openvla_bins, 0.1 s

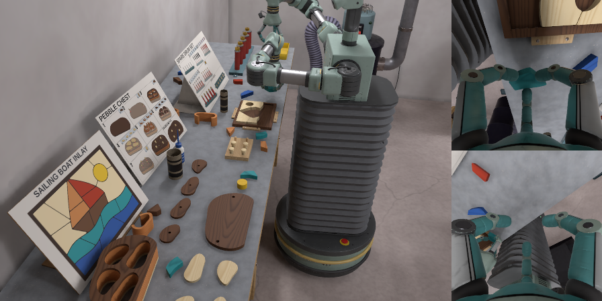R 238 -573 2225, 0 83 55, 99 -8 12, 55, tips 0 -35 137, 31 18 137, -31 18 137. L 226 -308 2114, 0 83 56, -96 14 -22, 31, tips 0 24 132, 21 -11 133, -21 -12 132. Base. Camera 981, 0 -83 -55

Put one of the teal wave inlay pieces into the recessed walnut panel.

128 128 128 128 128 128 99 128 128 128 128 128 128 128 128 128 120 136 116 128 154 145 29 128 128 128 128 128 128 128 128 128 128 128 128
